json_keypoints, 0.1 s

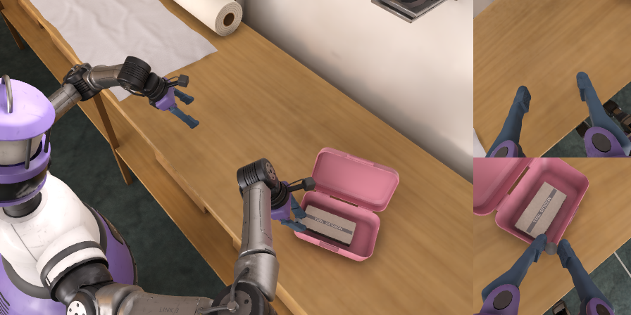R 538 -351 82, 38 -40 -83, -73 -68 0, 20. L 522 88 136, 55 -28 -79, -46 -89 0, 82. Camera 116 -606 970, 39 46 -80, 77 -64 0
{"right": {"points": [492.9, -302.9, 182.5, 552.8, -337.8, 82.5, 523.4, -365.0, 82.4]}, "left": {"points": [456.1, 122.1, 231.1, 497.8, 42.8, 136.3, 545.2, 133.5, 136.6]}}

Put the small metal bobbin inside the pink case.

{"right": {"points": [532.9, -337.3, 183.9, 587.4, -379.7, 84.5, 562.1, -399.8, 84.4]}, "left": {"points": [456.3, 122.0, 230.8, 498.1, 42.7, 136.0, 545.5, 133.3, 136.2]}}
